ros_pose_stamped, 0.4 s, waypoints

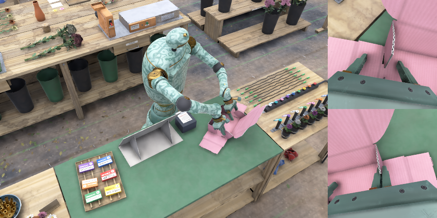R 597 -188 57, 48 -3 -87, -7 -100 0, 2. L 595 43 22, 53 -4 -85, -7 -100 1, 84. Base. Camera 856 -1459 1632, -35 59 -73, 87 50 -1
right_pose: {position: {x: 0.5966, y: -0.1878, z: 0.0575}, orientation: {x: 0.968, y: -0.034, z: 0.250, w: 0.008}}
right_gripper: {position: 0.0023}
left_pose: {position: {x: 0.5951, y: 0.0430, z: 0.0220}, orientation: {x: 0.960, y: -0.033, z: 0.277, w: 0.013}}
left_gripper: {position: 0.0842}
base: {forward: 0.0000, left: 0.0000, turn_left: 0.000}

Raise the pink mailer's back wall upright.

right_pose: {position: {x: 0.5938, y: -0.1888, z: 0.0551}, orientation: {x: 0.966, y: -0.041, z: 0.253, w: 0.008}}
right_gripper: {position: 0.0004}
left_pose: {position: {x: 0.5845, y: 0.0447, z: 0.0031}, orientation: {x: 0.958, y: -0.031, z: 0.286, w: 0.010}}
base: {forward: 0.0002, left: -0.0001, turn_left: 0.000}
